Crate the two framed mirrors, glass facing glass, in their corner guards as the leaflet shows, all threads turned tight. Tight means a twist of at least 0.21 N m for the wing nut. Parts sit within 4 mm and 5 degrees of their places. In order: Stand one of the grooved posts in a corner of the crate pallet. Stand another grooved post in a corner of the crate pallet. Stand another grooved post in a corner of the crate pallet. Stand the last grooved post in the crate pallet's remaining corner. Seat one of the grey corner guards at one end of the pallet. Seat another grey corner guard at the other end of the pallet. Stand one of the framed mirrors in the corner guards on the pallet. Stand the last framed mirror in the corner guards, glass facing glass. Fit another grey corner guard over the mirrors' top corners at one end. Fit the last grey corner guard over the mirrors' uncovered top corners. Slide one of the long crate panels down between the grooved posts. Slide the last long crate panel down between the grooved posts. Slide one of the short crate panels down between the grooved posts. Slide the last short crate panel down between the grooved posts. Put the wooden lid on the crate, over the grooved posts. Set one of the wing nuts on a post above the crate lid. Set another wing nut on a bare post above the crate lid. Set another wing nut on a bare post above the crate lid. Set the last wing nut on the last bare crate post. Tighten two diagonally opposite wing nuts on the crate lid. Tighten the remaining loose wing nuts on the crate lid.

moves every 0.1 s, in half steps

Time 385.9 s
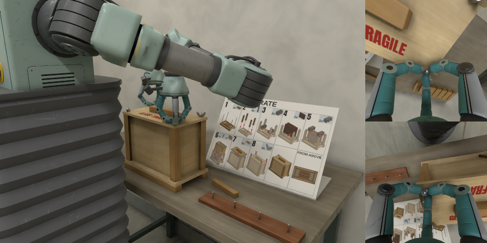C516 R495561466500600500487500599014t500482632i511507633m490510631e537524415 L473561532500600500403500475015t500517633i511492633m487493632e411473551

R499498497500442500500t500489501i514507500m486505501 L496498499500442500500t500511500i512494500m489493500
R499498497500420500500t500492500i515508499m484505501 L496498499500420500500t500509500i511495500m488493500
R496496499500396500500t500495500i510505500m489503501 L496498499500396500500
R496496499500378500500i503502500m496501500 L496498500500380500500m497498501
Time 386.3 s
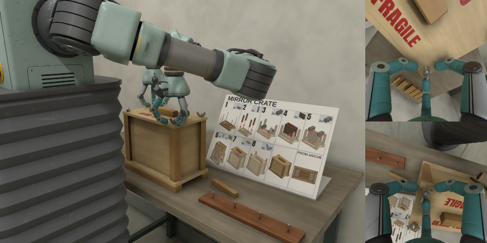C516 R495561466500600500440500580038t500473633i524514632m476514632e539520414 L473561532500600500428500431037t500526633i522487633m476486632e411475552

R496496499500368500500 L496498500500370500500
R497498497502366501500m501499500 L496496500502366501500
R497498497502366501500 L496498499502366501500
R497498497500366500500 L497498497500366500500
